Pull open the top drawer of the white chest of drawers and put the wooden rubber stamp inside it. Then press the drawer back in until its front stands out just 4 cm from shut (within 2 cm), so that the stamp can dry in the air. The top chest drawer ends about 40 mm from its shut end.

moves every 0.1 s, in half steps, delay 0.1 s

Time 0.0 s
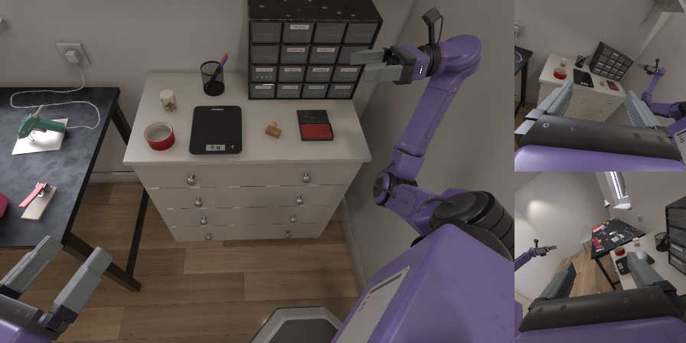C555 R559590386401511498501527596094e596652341 L440596283531513594592469474094e453598153

hold
R501500502
R501500509501504502500
R502502521503508501500e485500503
R504504534506516501500e472498505
R507506549508522502500e458496507
R509510562508528502500e448494506
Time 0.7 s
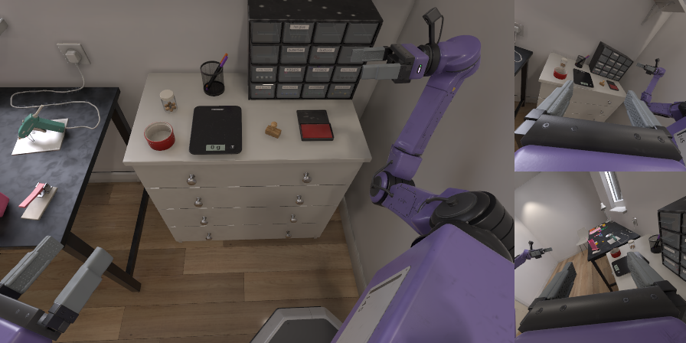C555 R560591391401510506508524597094e592652342 L440596283531513594592469474094e452598153

R509514574508532502500e437490507
R509518581507536500500e426484509
R508524586505538497500e416478509
R505530586501538494500e411472508
R500536585499536491500e405464507
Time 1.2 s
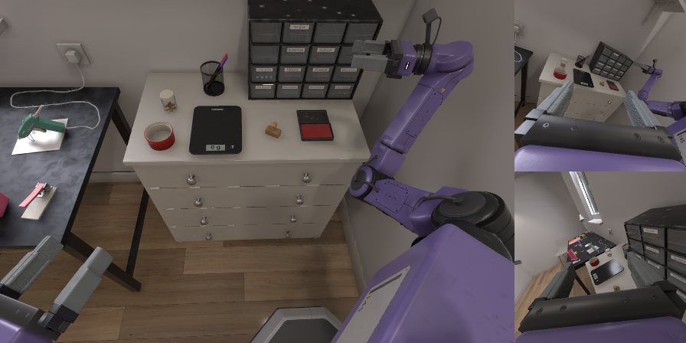C555 R561595408405510531532519593094e576648344 L440596283531513594592469474094e452598153

R494542577495534489500e403456503
R484546569493528486500e399446501
R475550556488522482500e401440497
R464548544486516480500e406434494
R457546529483510478500e413430489
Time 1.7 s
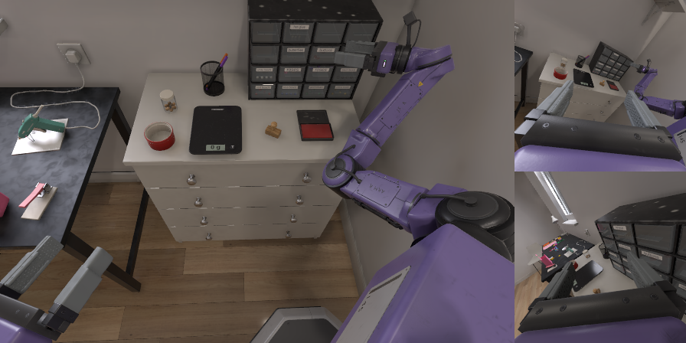C555 R558605422415521548551520583094e556637344 L440596283531513594592469474094e452598153

R450540515484504477500e421430487
R447534505484500477500e428430484
R448526495487496477500e439434481
R450520488487492477500e449438482
R455516484489490481500e459448482
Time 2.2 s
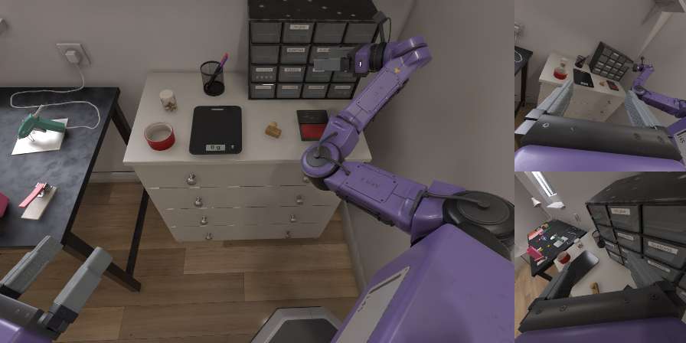C555 R548611424419537545555520581094e543625341 L440596283531513594592469474094e452598153

R463510484491490484500e465452485
R471506486494492487500e475462488
R480502489496494491500e484476491
R488502493
hold
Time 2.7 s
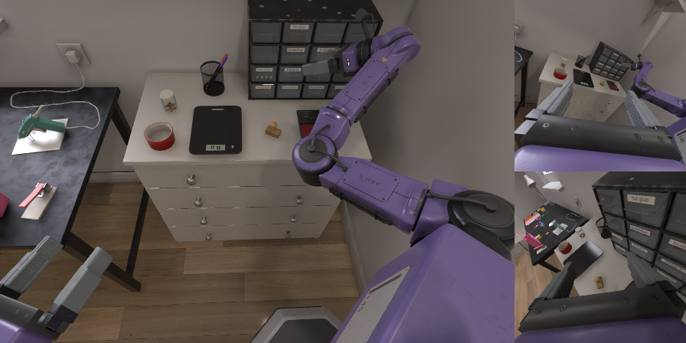C555 R541613421421548538551519584094e536615338 L440596283531513594592469474094e452598153

hold
hold
Re497492499
R501500502e485456496
Re473412489
R500498500e471382486
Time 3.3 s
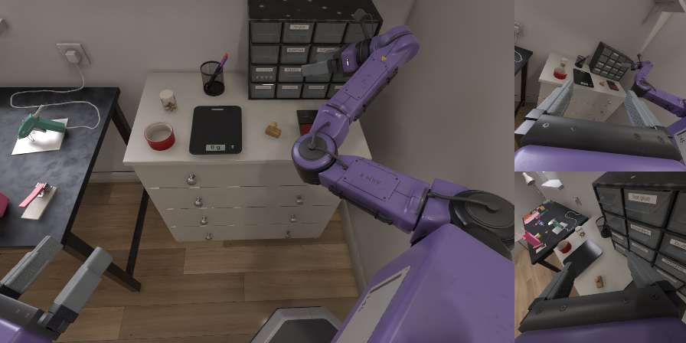C555 R541614421421548538551519584094e535613338 L440596283531513594592469474094e452598153

Re481372484
R499498498499500498500e493370483
R499500498e509366484
Re521370485
R499500498e534374486
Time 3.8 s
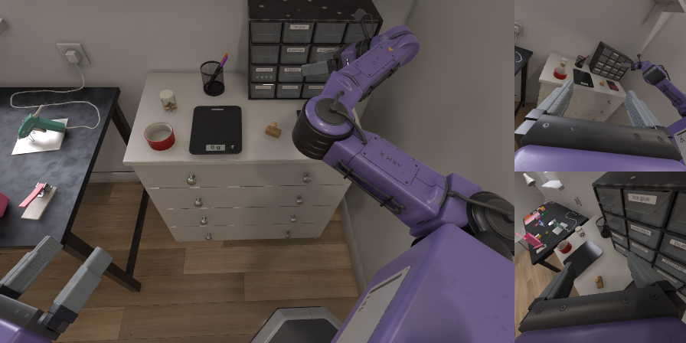C555 R541613421421548538551519584094e532587335 L440596283531513594592469474094e452598153

Re545380488
Re558384489
Re569390491
Re582396492
Re592404493
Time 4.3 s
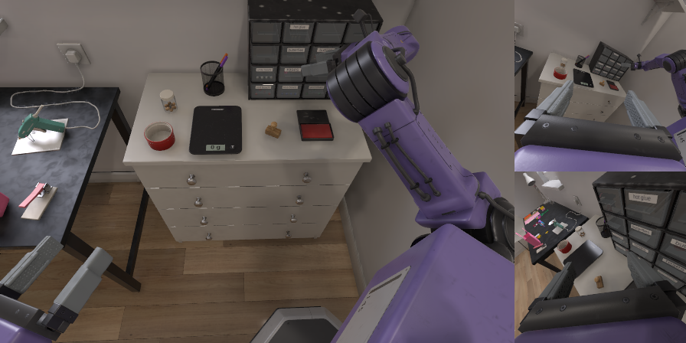C555 R541614421421548538551519584094e542561332 L440596283531513594592469474094e452598153

Re602414493
Re610424495
Re617436497
Re624448500
R499498498e609464500
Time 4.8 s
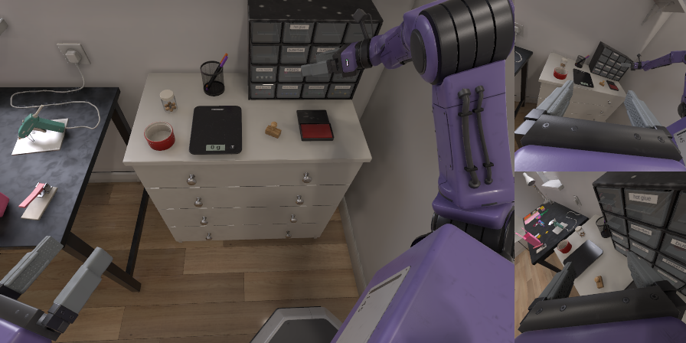C555 R541613421421548538552519584094e564543332 L440596283531513594592469474094e452598153

Re573480501
hold
hold
hold
hold
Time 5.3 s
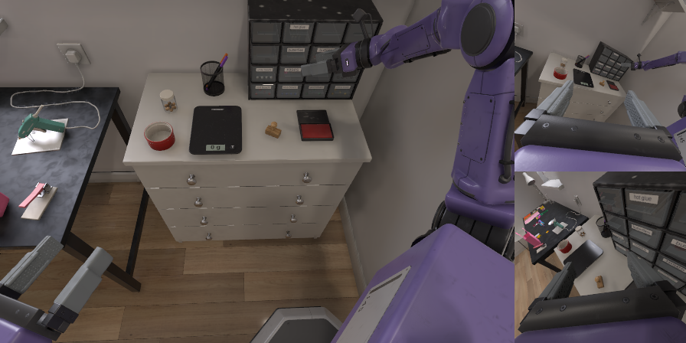C555 R541613421421548538552519584094e579538332 L440596283531513594592469474094e452598153

hold
R500506500e498506501 L500504500e500506500
R500518500e500520500 L500518500e500518500
R500536500e500538500 L500536500e500536500
R500552500e501552502 L500554500e500550500
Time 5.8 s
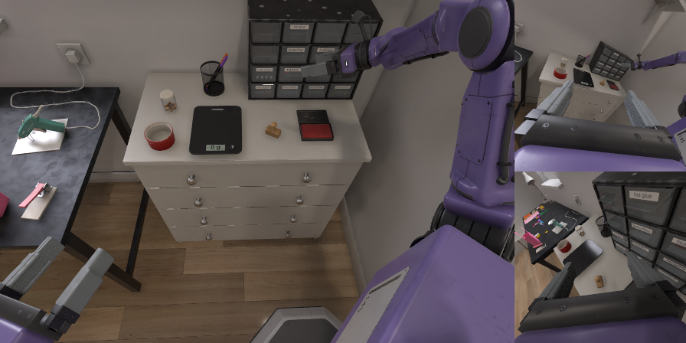C555 R541615421421548538552519584094e578539332 L440598283531513594592469474094e452599153

R500566500e502558506 L500566500e500558500
R500566500e502558506 L500564500e500558500
R500558500e501556504 L500556500e500554500
R500552500e498554501 L500552500e500552500
R500552500e500554500 L500552500e500552500
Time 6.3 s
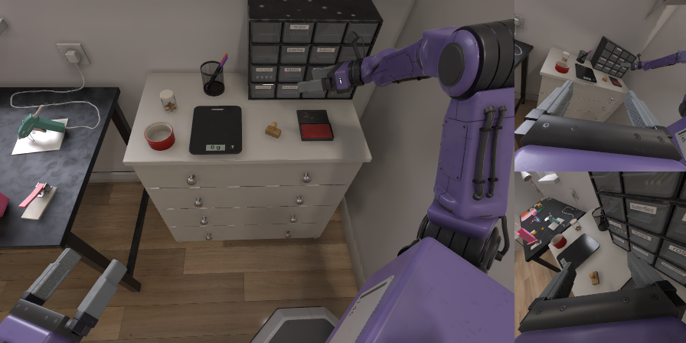C555 R541628421421548538552519584094e579551332 L440611283531513594592469474094e453611153

R500554500e501554502 L500554500e500554500
R500550500e500552500 L500548500e500552500
R500536500e498546494 L500536500e500548500
hold
hold
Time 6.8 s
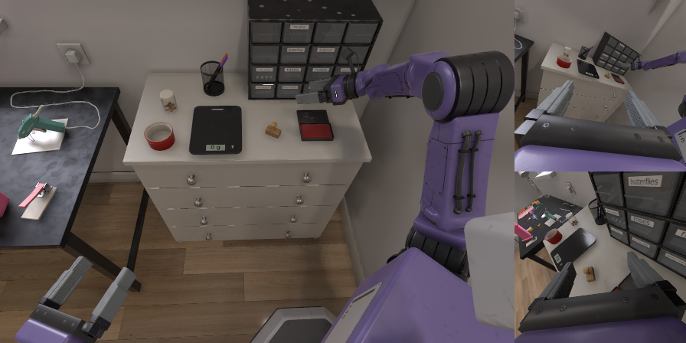C555 R541638421421548538552519584094e578563332 L440621283531513594592469474094e453623153

hold
hold
hold
hold
L502508506498500501500
L502516518497498502500
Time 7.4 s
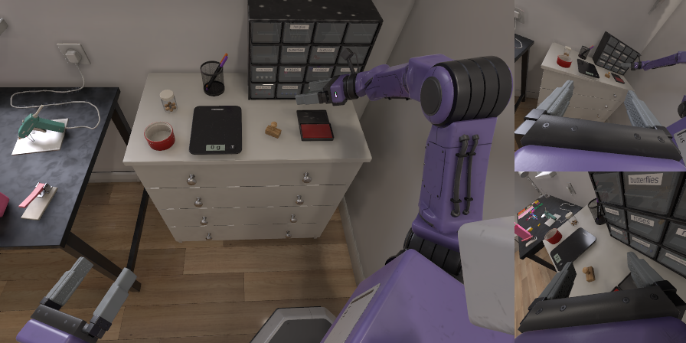C555 R541638421421548538552519584094e578563332 L440621283531513594592469474094e452623153

L506534537496496505500
L508548558495496506495
L510566575491494508500
L511578590488492511500
L513586597486490512500
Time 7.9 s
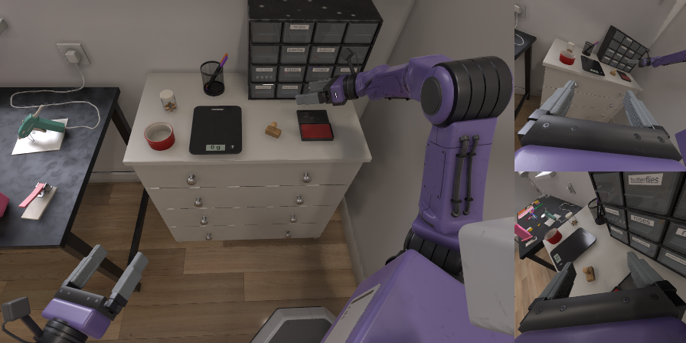C555 R541638421421548538552519584094e578563332 L441630294528518594593472478089e448614159

L514588599487490513495
L514588599489490512500
L514588599489492512500
L514588599488492511500
L514588599486490512496
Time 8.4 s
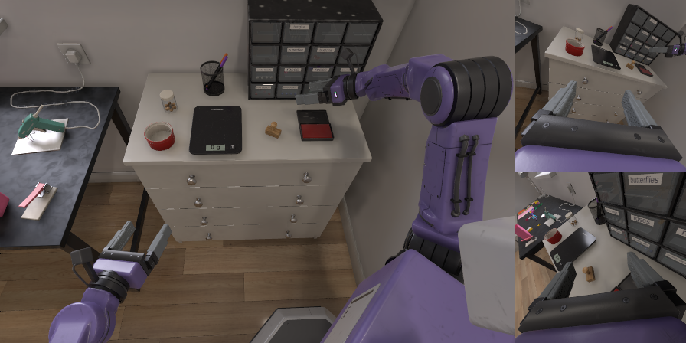C555 R541638421421548538552519583094e578563331 L444649315520529594597479486084e439608181

L514586599487490513500
L514586599487490513497
L513586597489490512500
L512586599489490512500
L512586599489490512500
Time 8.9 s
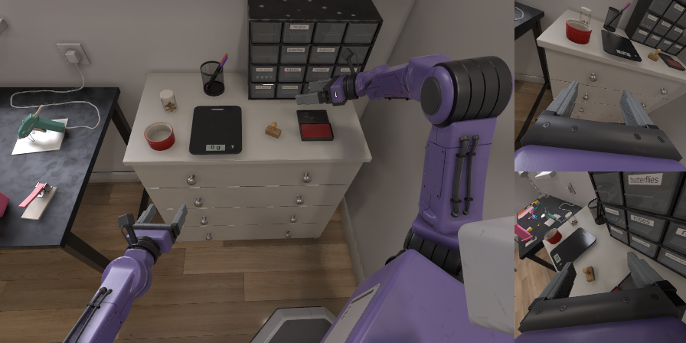C555 R541638421421548538552519583094e578563332 L447669338510540591599488494077e435615211

L513584600489490512495e528526626
L513584597487490513500e540520630
L512582596487490513500
L511576587489492512500
L509566576491492508500
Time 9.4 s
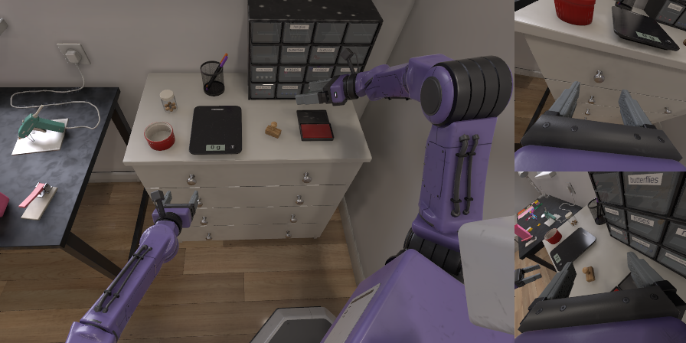C555 R541638421421548538552519583094e578563332 L450687359501549587600496501072e443621237

L507550556493494507500
L504530538496496505497
L502514521498498504497
hold
hold
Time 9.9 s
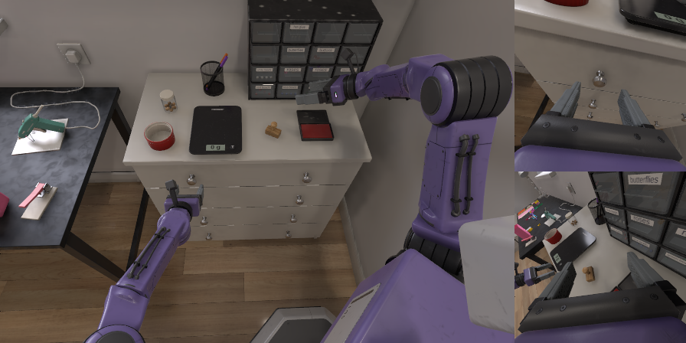C555 R541638421421548538552519584094e578563332 L451695367497551586600500504069e450624247

L497500499
hold
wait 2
L500504507
L500510514500500500493
L499520530
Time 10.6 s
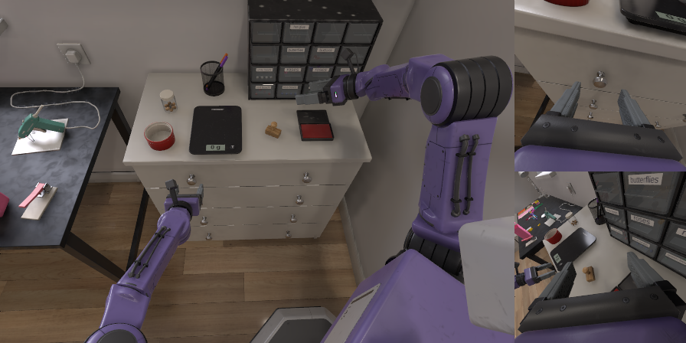C555 R541638421421548538552519584094e578563332 L450695368497551586600500504065e450624248

L498528543500498500494
L497534553
L498534554
L499528544500500500500
L500518532
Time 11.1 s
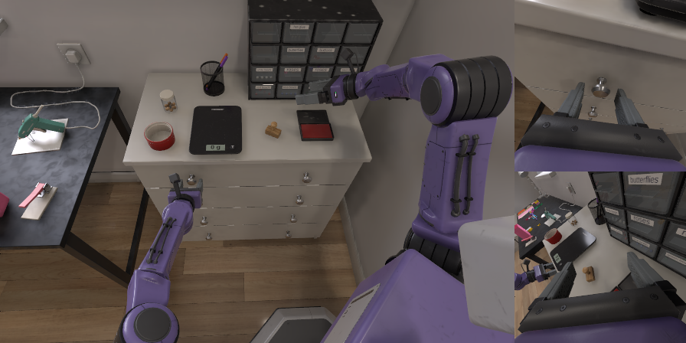C555 R541638421421548538552519583094e578563332 L450701377496552586600500504056e459631256

hold
L499502506500500500497
L498502501500500500497
L500502500500500500460
L500500500500500500460
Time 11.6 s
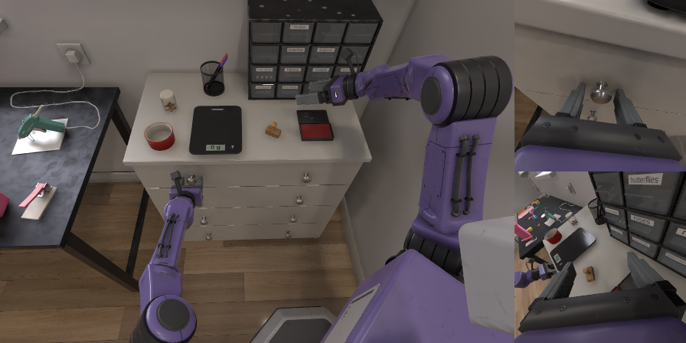C555 R541638421421548538552519584094e578563332 L450703380497552586600500504038e464635260

L500500500500498500490
L500500500500500500490
L500500500500500500490
hold
R500500500
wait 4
L498500494
L500500486
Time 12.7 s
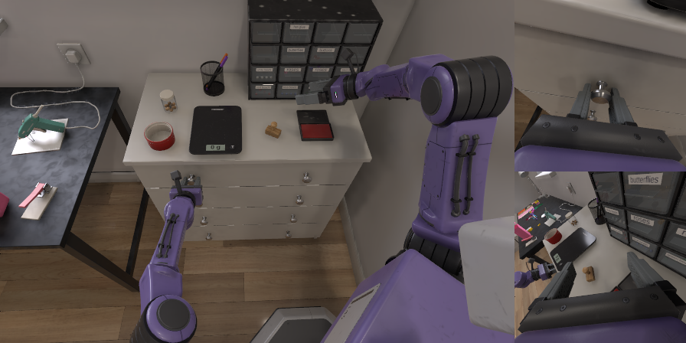C555 R541638421421548538552519584094e578563332 L450703380497552586600500504034e465635260

L500500471
L502500453
R501496494 L503500430500500500500
R500494493 L504500410
L504500396
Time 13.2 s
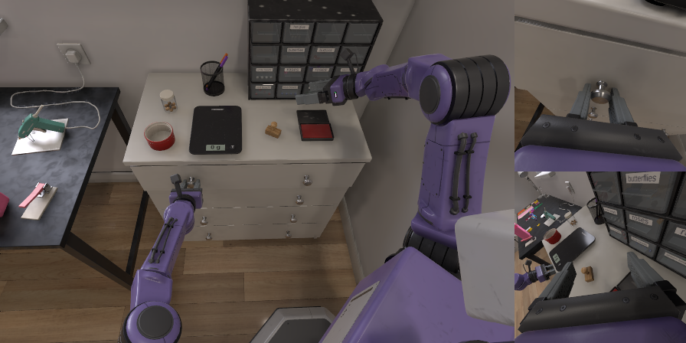C555 R541639422421549538552519583094e579563332 L450703376495551586600501505034e457633255

R498496494 L504500396
R497500495502498499500 L504500396
R494506492502494499492 L504500396
R487512485504488495500 L504500393
R479522476506482491485 L504500393
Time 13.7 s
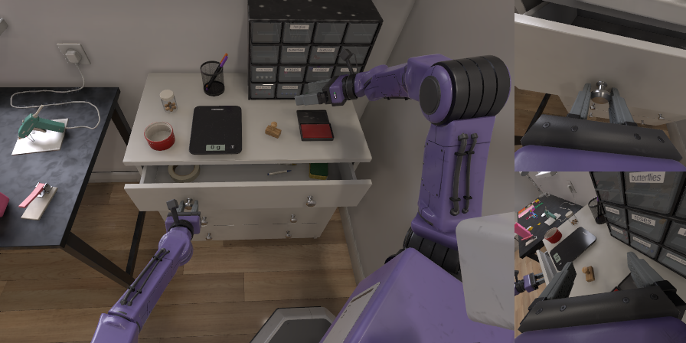C555 R540639421421549537551518584092e578563332 L451703355495551586600501505034e443632235

R469530468508476487500 L504500393
R461538464511472485491 L504500393e472494405
R456544460511468485500 L503500398e478492411
R456544460511466485494 L502500404
R462540463509470484500 L502500418
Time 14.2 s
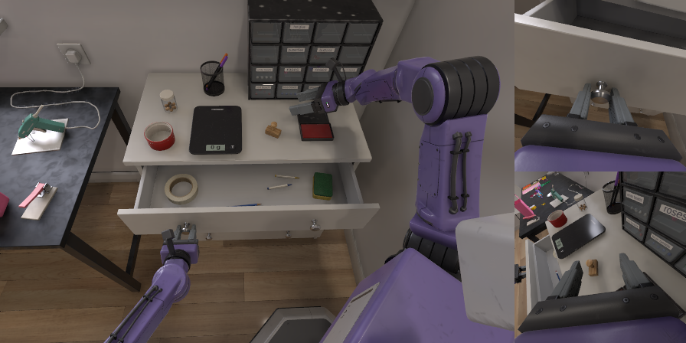C555 R533646415420554526536509593068e577565334 L452703333495551586600501505034e436631216

R469534468508474487500 L501500431
R477522477508482490500 L501500448
R484514484505488494500 L501500463
R492506491
R497502495502498499497
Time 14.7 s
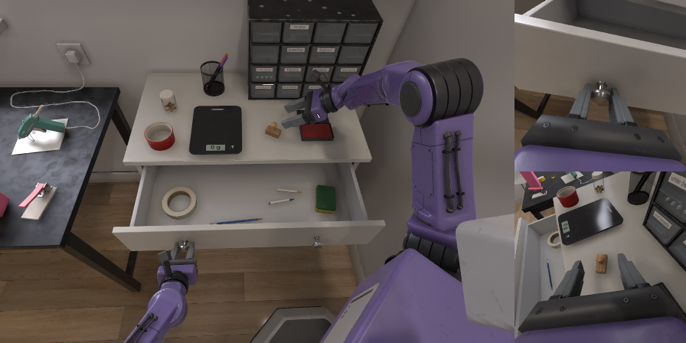C555 R527654409421560515520501598062e573568336 L452703321495551586600501505034e434631205

R499498496500498500497 L501500487
R501498497
R501498497500500500500
R501498497
hold
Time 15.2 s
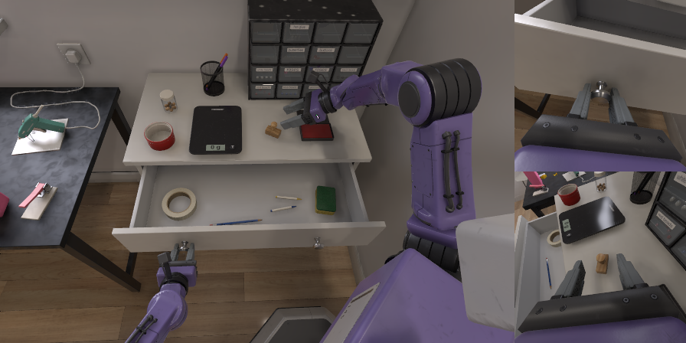C555 R526654409421560514518501598059e573568336 L452703320495551586600501505034e434631204

hold
hold
R501496497
R499494496
hold
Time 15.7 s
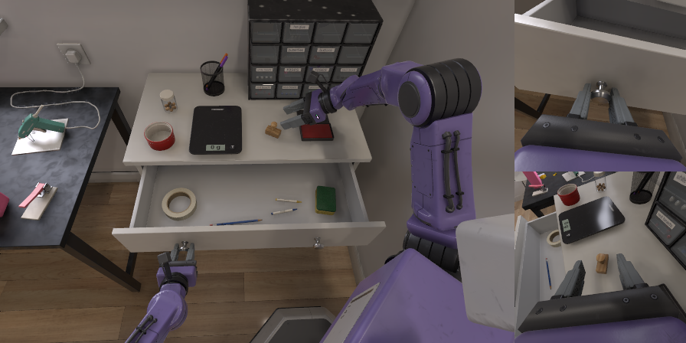C555 R526654409421560514519501598059e573568336 L452703320495551586600501505034e434631204

hold
hold
R496502498
R489510498500500500493
R477524499
R467536501500500500494
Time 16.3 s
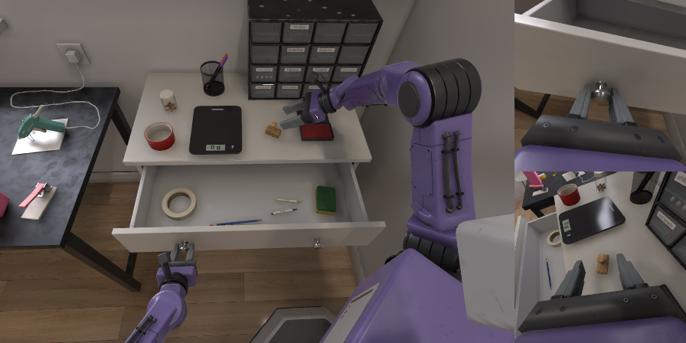C555 R525655409421560514518501598052e572569336 L452703320496551586600501504034e434631204

R459544504
R459546504
R468536503
R477524501
R487510499
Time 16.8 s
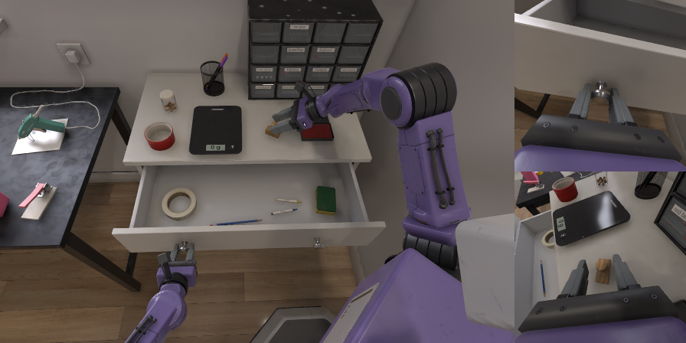C555 R517664410421560514518501598046e568574341 L452703320496551586600501504034e434631204

R493502497502500499497
hold
R501498497500500500460
R502498499500500500460
R502498499500500500480
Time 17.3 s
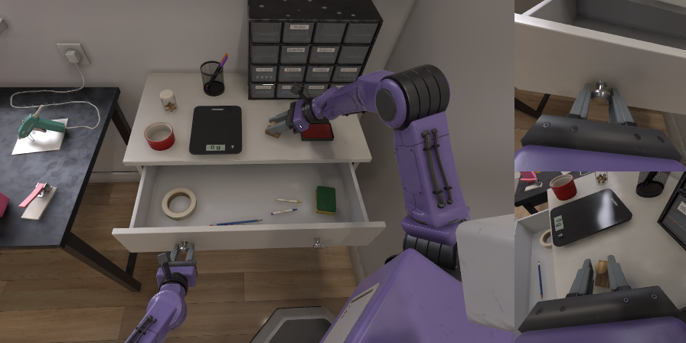C555 R516665410422560514518500598020e568574341 L452703320496551586600501504034e434631204

hold
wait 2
R501486497
R498472494
R484450480500496500500
R467438459500492500500
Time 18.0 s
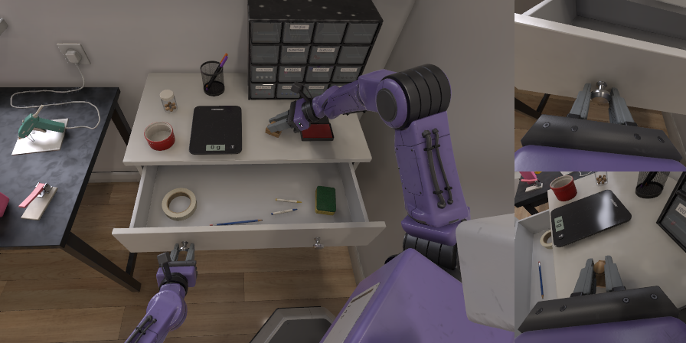C555 R516664410422560514518501598020e568574340 L452703320496551586600501504034e434631204

R442448433501484502500
R423470409500480500500
R412490396500476500500
R405496390500476500500
R405500390500474500500
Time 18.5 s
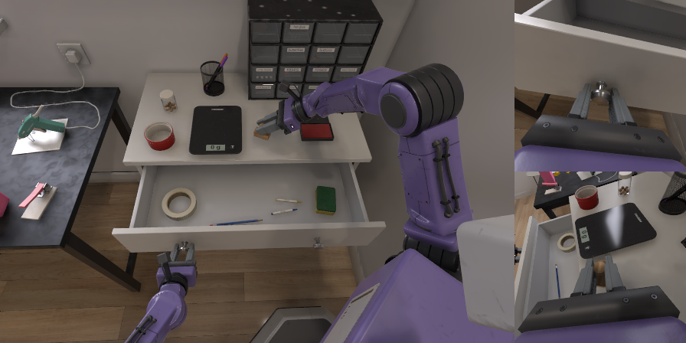C555 R502655394420560505506500600020e562567329 L452703320496551586600500504034e434631204

R407498389500474500500
R408500391500474500500
R407500389500476500500
R407504389498476501500
R411510391499476503500
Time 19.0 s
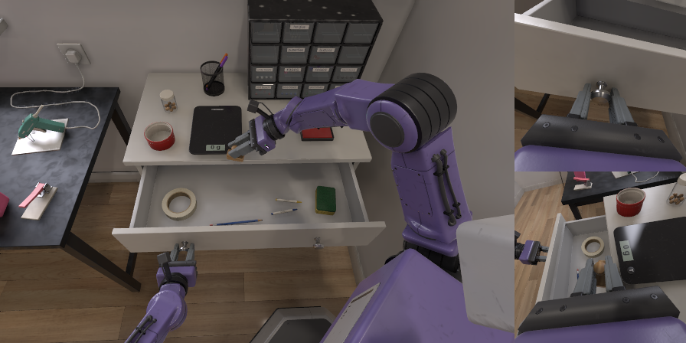C555 R484656373421561492490500599020e556566322 L452703320496551586600500504034e434631204

R424538407501478502500
R438566424500482500500
R462596451
R480612475
R495622489
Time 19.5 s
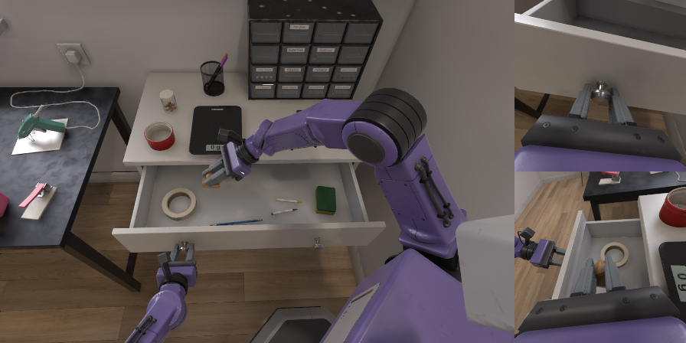C555 R468668354423560479475501597020e546574322 L452703320496551586600500504034e434631204

R501624497501500502500
R502620499
R502610499
R502588499
R503564498
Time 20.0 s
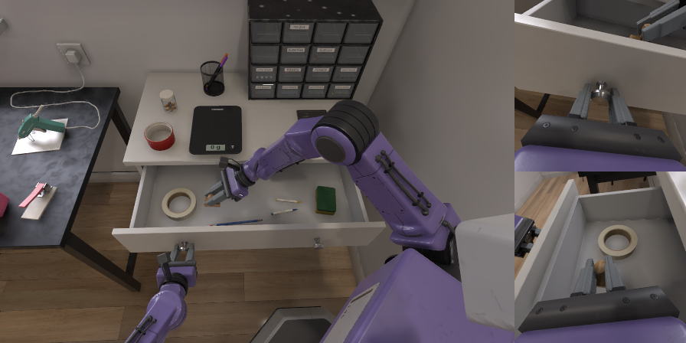C555 R467691354423560479474501597020e540588331 L452703320496551586600500504034e434631204

R502544499
R501530497
R501518497
hold
hold
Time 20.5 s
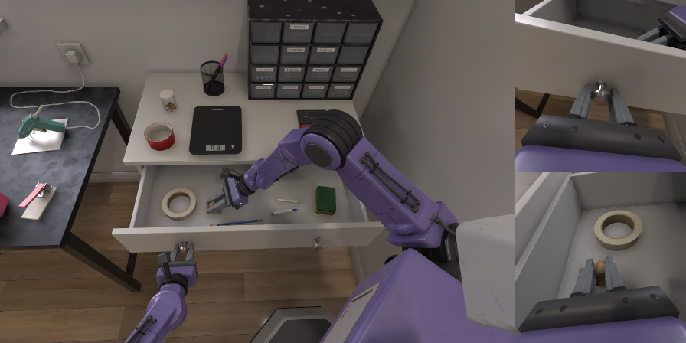C555 R468702353423560479474500597020e538596335 L452703320496551586600500504034e434631204

hold
R502500499502500499526
hold
hold
R499498498500500500500
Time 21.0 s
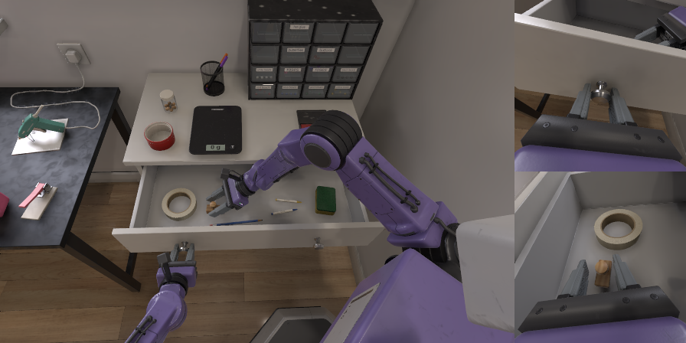C555 R468702353423560480475500597046e538596335 L452703320496551586600500504034e434631204

R501490497
R501478497
R502452499
R504424499
R508396502
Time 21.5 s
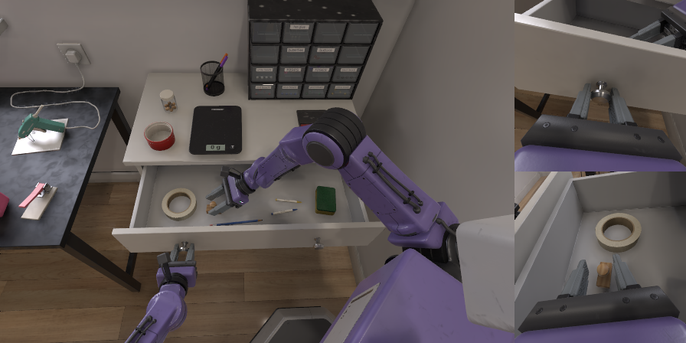C555 R468698353423560480475500597046e539593334 L452703320496551586600500504034e434631204

R517380503
R522374504
R529374507
R532378507
R534382508
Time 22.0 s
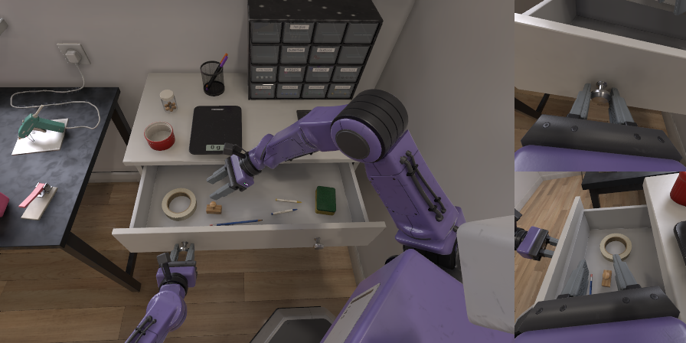C555 R472672355423560480475500597046e546576325 L452703320496551586600500504034e434631204

R531398506
R522422504
R513452501
hold
R502492499
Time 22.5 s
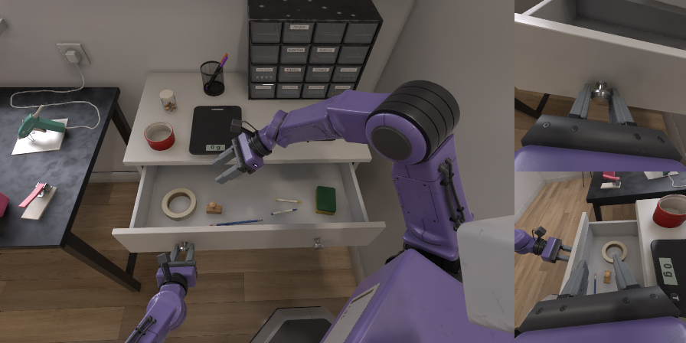C555 R477655356423560480475500597046e555565316 L452703320496551586600500504034e434631204

hold
hold
L501502497
L499502506
L499502520
L499502537
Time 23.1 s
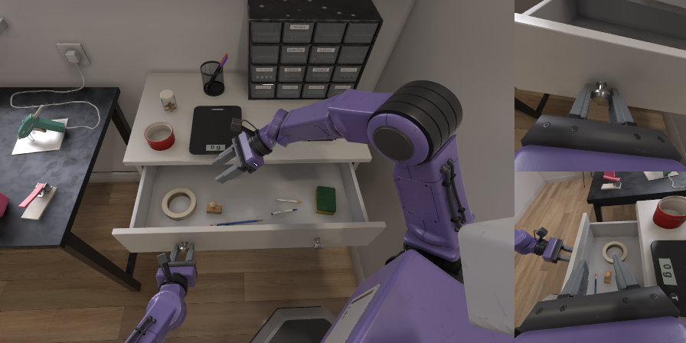C555 R477654355423560480474500597046e555565316 L452703320496551586600500504034e434631204

L497502563
L497502587
L497502602
L496502607
L496502607
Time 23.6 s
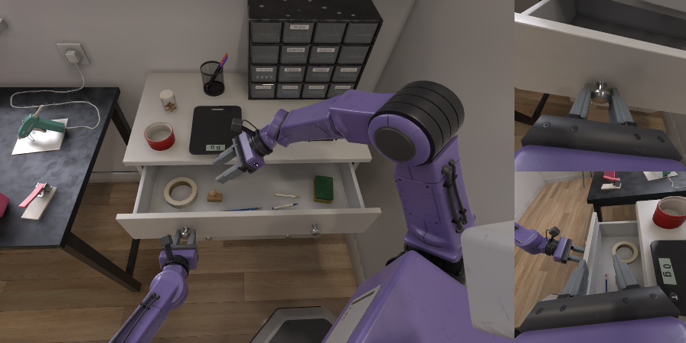C555 R478654356423560480475500597046e555564316 L452703334497552586600500504034e436631215

L497502606
L496502604
L495502603
L496502600
L496502593
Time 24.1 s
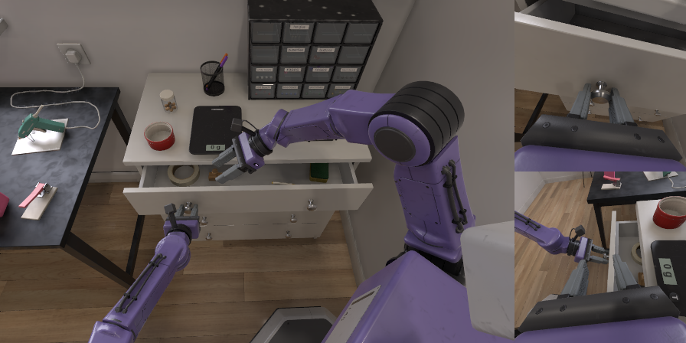C555 R478654355423560480475500597046e555565316 L451703357498552585600499503034e444631239

L497502580
L498502564
L497502546
L500500532
L499500520
